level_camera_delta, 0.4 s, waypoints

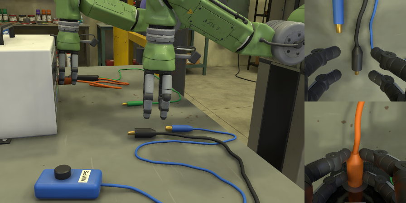R -262 227 886, -8 100 -3, 30 0 -95, 9, tips 19 -13 146, 18 13 146, -18 16 146, -18 -17 146. L 11 221 618, -5 100 0, 4 0 -100, 39, tips 18 27 146, 18 -27 147, -18 -27 147, -18 27 147. Base. Camera 293, 1 31 95, 100 -3 0

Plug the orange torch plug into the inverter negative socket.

R512477504500500500506t500496499i500504499m500503499r500496499 L482545495500499501486t500497500i500503500m500503500r500497500 B500500500
